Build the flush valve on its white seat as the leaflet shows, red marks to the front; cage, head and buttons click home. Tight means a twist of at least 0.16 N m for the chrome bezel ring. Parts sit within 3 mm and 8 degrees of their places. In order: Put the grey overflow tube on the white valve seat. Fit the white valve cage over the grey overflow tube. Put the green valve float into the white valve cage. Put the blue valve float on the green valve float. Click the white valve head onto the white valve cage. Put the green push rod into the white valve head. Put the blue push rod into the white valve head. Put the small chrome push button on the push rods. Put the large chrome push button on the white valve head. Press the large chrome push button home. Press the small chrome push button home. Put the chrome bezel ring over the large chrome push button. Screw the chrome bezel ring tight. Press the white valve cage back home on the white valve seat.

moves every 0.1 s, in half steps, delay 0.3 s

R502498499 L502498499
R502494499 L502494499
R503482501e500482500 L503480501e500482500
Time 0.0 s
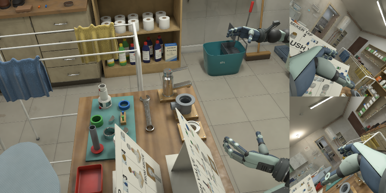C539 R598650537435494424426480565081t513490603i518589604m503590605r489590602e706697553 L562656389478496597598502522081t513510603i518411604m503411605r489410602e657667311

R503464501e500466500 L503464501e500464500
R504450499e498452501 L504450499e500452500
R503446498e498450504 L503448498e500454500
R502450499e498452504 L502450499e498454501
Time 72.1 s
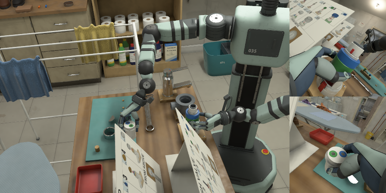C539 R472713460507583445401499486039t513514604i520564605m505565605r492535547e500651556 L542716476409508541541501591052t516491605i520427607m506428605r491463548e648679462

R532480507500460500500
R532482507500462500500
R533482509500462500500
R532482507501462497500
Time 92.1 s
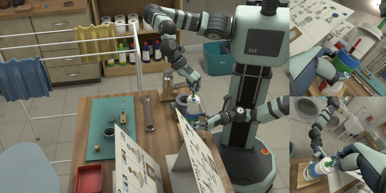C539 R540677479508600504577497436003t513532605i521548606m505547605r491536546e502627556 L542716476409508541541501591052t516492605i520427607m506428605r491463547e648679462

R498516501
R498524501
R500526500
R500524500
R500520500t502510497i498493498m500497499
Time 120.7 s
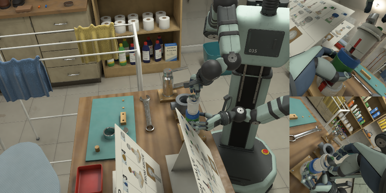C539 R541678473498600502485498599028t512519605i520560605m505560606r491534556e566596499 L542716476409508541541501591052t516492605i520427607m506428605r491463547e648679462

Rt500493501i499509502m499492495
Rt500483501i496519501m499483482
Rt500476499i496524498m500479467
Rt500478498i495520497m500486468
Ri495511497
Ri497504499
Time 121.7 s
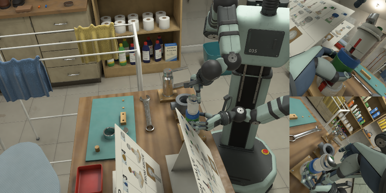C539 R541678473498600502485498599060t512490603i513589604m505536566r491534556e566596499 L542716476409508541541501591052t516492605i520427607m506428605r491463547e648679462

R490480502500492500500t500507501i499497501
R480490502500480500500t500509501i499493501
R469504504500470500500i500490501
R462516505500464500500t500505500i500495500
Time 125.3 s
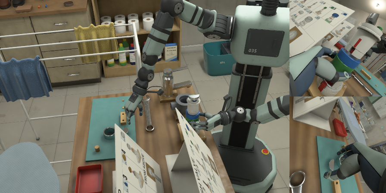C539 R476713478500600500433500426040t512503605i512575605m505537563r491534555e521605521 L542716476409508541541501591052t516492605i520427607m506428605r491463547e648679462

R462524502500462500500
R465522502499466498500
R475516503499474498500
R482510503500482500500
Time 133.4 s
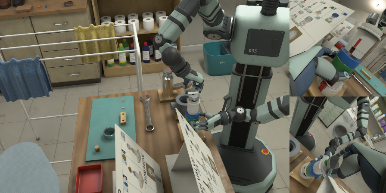C539 R540679478499600500600501507027t512510605i512563605m505538553r491535547e547592510 L542716476409508541541501591052t516492605i520427607m506428605r491463547e648679462

hold
hold
hold
Rt501506499i501494499r500501500
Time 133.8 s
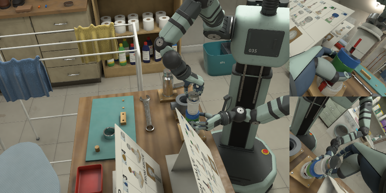C539 R541682478498600499600502508027t512511605i512563605m505538553r491535547e547593509 L542716476409508541541501591052t517492605i520427607m506428605r491463547e648679462

Rt500499500i500499500r500500501
Ri500501500r500499500
Rt500499500r500499500
hold
Rt500499500i500501500
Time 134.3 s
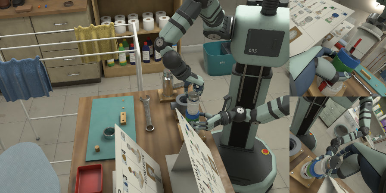C539 R541682478498600499600502508028t512510605i512564605m505538553r491536547e547593509 L542716476409508541541501591052t516492605i520427607m506428605r491463547e648679462

Rt500496500i500505500
Ri500508500m500499504r500499504
Rt500498500i500505500m500500505r500499505
Rt501500500m500500505r500500506
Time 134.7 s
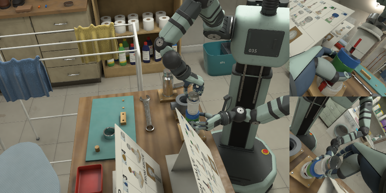C539 R541682478498600499600502508030t512509605i512566605m505538553r491535547e547593509 L542716476409508541541501591052t516492605i520427607m506428605r491463547e648679462

Rm500500505
Rt500501500m500500504r500500503
Rm500500503
Rm500500502
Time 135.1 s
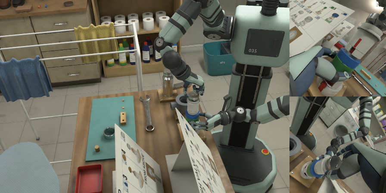C539 R541682478498600499600502508036t512506605i512572606m505537557r491534552e547593509 L542716476409508541541501591052t517492605i520427607m506428605r491463547e648679462

hold
R500496500
R498488501
R497482502502500499500t500502500i500498500
R495480506501500497500t500506500i500494500
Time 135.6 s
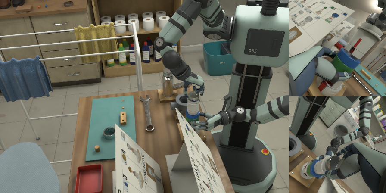C539 R541682478498600499600502508035t512507605i512572606m505537562r491534555e547593509 L542716476409508541541501591052t517492605i520427607m506428605r491463547e648679462

R495486506501500497500t500509500i500491500
Rt500511500i500489500
R498500501502500499500t500510500i500489500
R498500501t500510500i501489500
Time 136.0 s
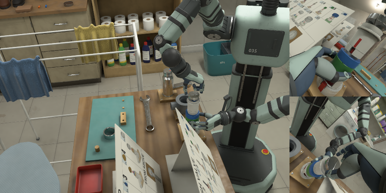C539 R540679478499600500600501508032t512509605i512570606m505537562r491534555e547592511 L542716476409508541541501591052t517492605i520427607m506428605r491463547e648679462

Rt500510500i500493500
Rt500504500i500494500
Rt500504500i500497500
Rt500504498i501493498
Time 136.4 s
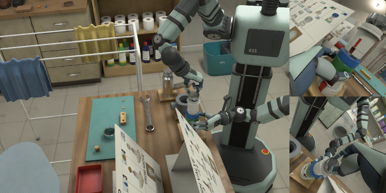C539 R540678479500600500600500508013t512521605i512557606m505537562r491534555e546591511 L542716476409508541541501591052t517492605i520427607m506428605r491463547e648679462

Rt500502500i500499500
Ri500501500
hold
Ri500501500
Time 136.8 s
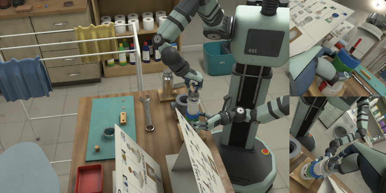C539 R540678479500600500600500508003t513527605i513550605m505537562r491534555e546591511 L542716476409508541541501591052t517492605i520427607m506428605r491463547e648679462

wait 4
R500504500
R500508500
R500510500
R498510501
R498514501t500500499
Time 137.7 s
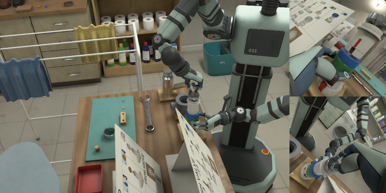C539 R540679479500600500600500508003t513528605i513550605m505537562r491534555e546592511 L542716476409508541541501591052t516492605i520427607m506428605r491463547e648679462

hold
R497514499
Rt500501500
hold
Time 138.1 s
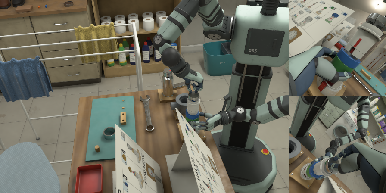C539 R540679479500600500600500508003t513528605i513550605m505537562r491534555e546592511 L542716476409508541541501591052t516491605i520427607m506428605r491463548e648679462

Rt501507498i501495498m500500499r500500499
R496512501t501512496i502489496m500500497r500500497
R496504501t501514496i502487496
R499494498t502514495i502490496m500500497r500500498
R501490484t501511496i501493497m500500497r500500498
R499492471t500494502i498509503m500500503r500500503
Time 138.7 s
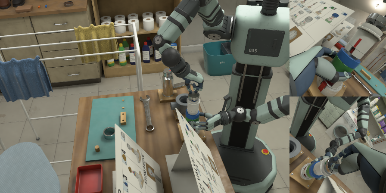C539 R540679478500600500600500508000t513529604i514546603m505537561r491534554e546592510 L542716476409508541541501591052t517492605i520427607m506428605r491463548e648679462

R499500471
R500502483m500499503
R499502496m500500501
hold
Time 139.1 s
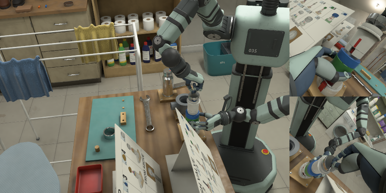C539 R540678475500600500600500508000t513534603i514543603m505537559r491534552e544593511 L542716476409508541541501591052t517492605i520427607m506428605r491463547e648679462

R498500501 L498500501500500500500
R500500500
hold
hold
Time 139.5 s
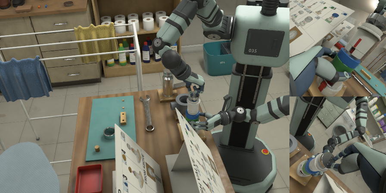C539 R540678473500600500600500508003t513528604i513551606m505537562r491534555e544594510 L542716476409508541541501591052t517492605i520427607m506428605r491463547e648679462

hold
R500502500 L498506501
R501504497e492502503 L497508499
R502508496500502500500e491502504 L497512499502500496500
R502510499e492502503 L497516499
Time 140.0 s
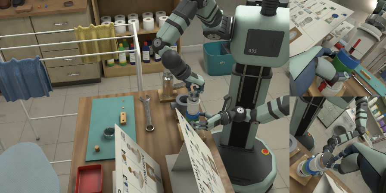C539 R540678473500600500600500508003t513528604i513551606m505537562r491534555e544594510 L542716476409508541541502591051t516491605i520427607m505428605r491463547e648679462

R500512500 L496520498
R498514501i500501500 L496522498504502495500
R497514499
Ri500502500
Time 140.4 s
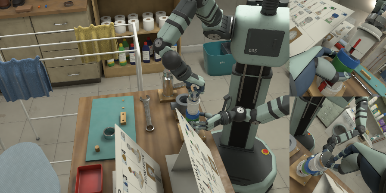C539 R541679473500600500600500507003t513527605i513550605m505537562r491534555e542593511 L542716476409508540541502591052t516492605i520427607m506428605r491463547e648679462

Rt499502500
Ri499503501
R498512501t499499500i499505501 L497518499502500496500
R498508501t499495500i499510501
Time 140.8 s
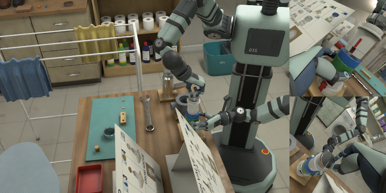C539 R541679473499600500600501507004t513527605i513549605m505537562r491534555e542593511 L542716476409508541541501591051t517492605i520427607m506428605r491463547e648679462

R498500501t499490500i499515500
R498494501t499488500i499517500
R498490501i500513500
R497488499t500498500i500501500 L497518499
R497492499t501501500i500495500
R497496499t501502500
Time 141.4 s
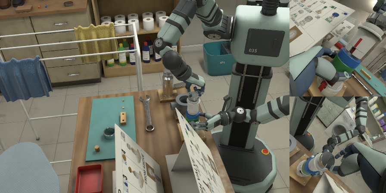C539 R541679473500600500600500507018t512519605i512562605m505537562r491534555e542593511 L542716475409508541541501591051t517492605i520427607m506429605r491463547e648679462

hold
Ri500498500
hold
hold
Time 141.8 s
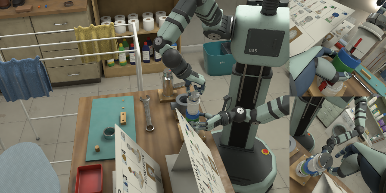C539 R541677473500600500600500507020t512517604i512563605m505537562r491534555e542593512 L542716476409508541541501591051t517492605i520427607m506429605r491463547e648679462

hold
hold
R496502501
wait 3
Rt500499500i500501500m500500501
Rt500493501i501508502m499500510
Rt500483501i502518501m499512529
Rt500476500i504521500m498531539
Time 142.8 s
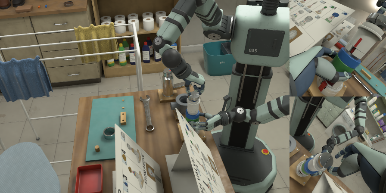C539 R541677473500600500600500507018t513518604i513561605m505537562r491534555e542593512 L542716475409508541541501591051t517492605i520427607m506429605r491463547e648679462

Rt500479498i503518498m500549531
Ri505511498m501538514
Rm502525502
Rm501510499
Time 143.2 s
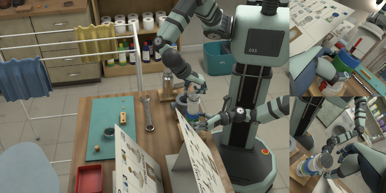C539 R541677473500600500600500507057t513498605i515581606m504555599r491534555e542593512 L542716475409508541541501591051t517492605i520427607m506429605r491463547e648679462

hold
R496496501
R491488501500504500500
R481476501500510500500
